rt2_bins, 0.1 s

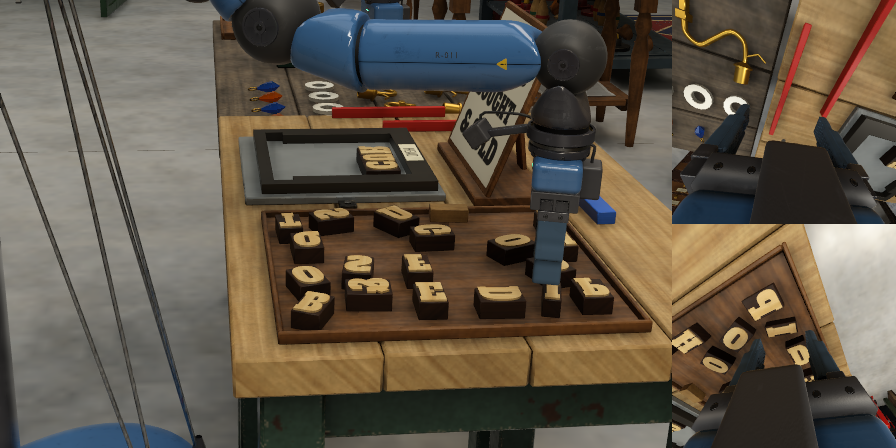R 536 -516 64, -1 1 -100, -41 -91 0, 60. L 570 274 82, 0 0 -100, 0 -100 0, 94. Base. Camera 39 -1546 536, 23 90 -36, 97 -24 2

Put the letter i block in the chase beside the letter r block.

0 128 127 127 128 128 128 93 128 128 128 128 128 128 0 128 128 128
